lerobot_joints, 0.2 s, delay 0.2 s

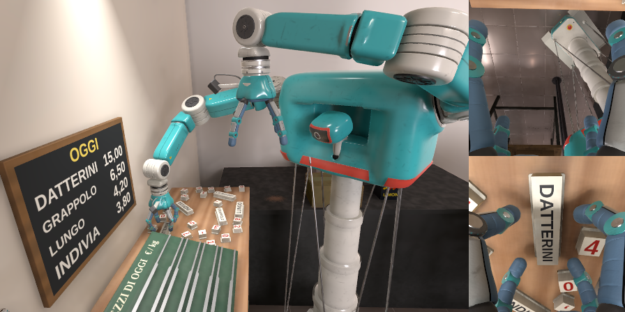R joints 57 64 -88 76 -90 55 -69, 463 -448 41, 0 0 -100, 3 -100 0, 69, tips 0 -41 123, 41 0 123, 0 41 123, -41 0 123. L joints 106 22 -67 77 -75 100 -10, 418 -25 431, 0 0 -100, 0 -100 0, 126, tips 0 73 123, 73 0 123, 0 -73 123, -73 0 123. Torso joints 573. Base. Camera 846 373 573, -64 -71 -31, -73 68 -4
{"right_j1.pos": 56.8, "right_j2.pos": 64.1, "right_j3.pos": -87.7, "right_j4.pos": 75.6, "right_j5.pos": -89.8, "right_j6.pos": 55.2, "right_j7.pos": -68.7, "right_grip.pos": 55, "right_thumb_x.pos": 0.0, "right_thumb_y.pos": -41.2, "right_thumb_z.pos": 123.0, "right_index_x.pos": 41.1, "right_index_y.pos": 0.0, "right_index_z.pos": 122.9, "right_middle_x.pos": 0.0, "right_middle_y.pos": 41.1, "right_middle_z.pos": 122.9, "right_ring_x.pos": -40.9, "right_ring_y.pos": 0.0, "right_ring_z.pos": 122.9, "left_j1.pos": 106.1, "left_j2.pos": 22.4, "left_j3.pos": -67.0, "left_j4.pos": 77.5, "left_j5.pos": -74.7, "left_j6.pos": 99.7, "left_j7.pos": -10.5, "left_grip.pos": 100, "left_thumb_x.pos": 0.0, "left_thumb_y.pos": 72.7, "left_thumb_z.pos": 123.1, "left_index_x.pos": 72.8, "left_index_y.pos": 0.0, "left_index_z.pos": 123.1, "left_middle_x.pos": 0.0, "left_middle_y.pos": -72.8, "left_middle_z.pos": 123.1, "left_ring_x.pos": -72.8, "left_ring_y.pos": 0.0, "left_ring_z.pos": 123.1, "t1.pos": 573.5, "forward.pos": 0.0, "left.pos": 0.0, "turn_left.pos": 0.0}

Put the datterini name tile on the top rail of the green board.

{"right_j1.pos": 55.3, "right_j2.pos": 60.9, "right_j3.pos": -88.1, "right_j4.pos": 71.9, "right_j5.pos": -90.6, "right_j6.pos": 53.6, "right_j7.pos": -69.6, "right_grip.pos": 29, "right_thumb_x.pos": 0.0, "right_thumb_y.pos": -25.9, "right_thumb_z.pos": 123.1, "right_index_x.pos": 26.3, "right_index_y.pos": 0.0, "right_index_z.pos": 123.0, "right_middle_x.pos": 0.0, "right_middle_y.pos": 26.3, "right_middle_z.pos": 123.0, "right_ring_x.pos": -26.1, "right_ring_y.pos": 0.0, "right_ring_z.pos": 123.0, "left_j1.pos": 106.1, "left_j2.pos": 22.4, "left_j3.pos": -67.0, "left_j4.pos": 77.5, "left_j5.pos": -74.7, "left_j6.pos": 99.7, "left_j7.pos": -10.4, "left_grip.pos": 100, "left_thumb_x.pos": 0.0, "left_thumb_y.pos": 72.7, "left_thumb_z.pos": 123.1, "left_index_x.pos": 72.8, "left_index_y.pos": 0.0, "left_index_z.pos": 123.1, "left_middle_x.pos": 0.0, "left_middle_y.pos": -72.8, "left_middle_z.pos": 123.1, "left_ring_x.pos": -72.8, "left_ring_y.pos": 0.0, "left_ring_z.pos": 123.1, "t1.pos": 573.5, "forward.pos": 0.0, "left.pos": 0.0, "turn_left.pos": 0.0}
